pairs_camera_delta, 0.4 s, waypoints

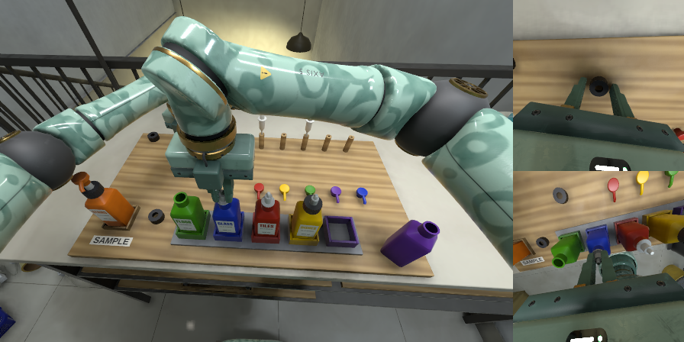R -59 41 361, 0 64 77, 100 4 -3, 12. L -187 -74 626, 0 64 77, 95 23 -19, 44. Base. Head 2 50. Camera 465, 0 -64 -77

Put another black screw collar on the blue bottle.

R: position x=+0 y=+1 z=+0 rotation rx=+0.1 ry=+0.0 rz=+0.0 grip=+17 | L: position x=+1 y=+1 z=+1 grip=-21 | base forward=+0 left=+0 turn_left=+0.0
